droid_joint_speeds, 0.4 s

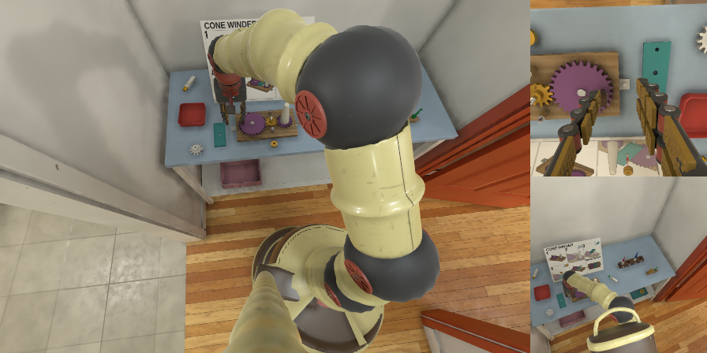R joints -44 14 23 89 0 47 23, 476 430 134, 8 8 -99, -35 93 5, 44. Torso joints 42. Camera 29 209 787, 35 8 -93, 23 -97 0

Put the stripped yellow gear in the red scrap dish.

[0.39, 0.04, -0.02, -0.04, 0.04, 0.13, -0.41, 0.77, 0.000]
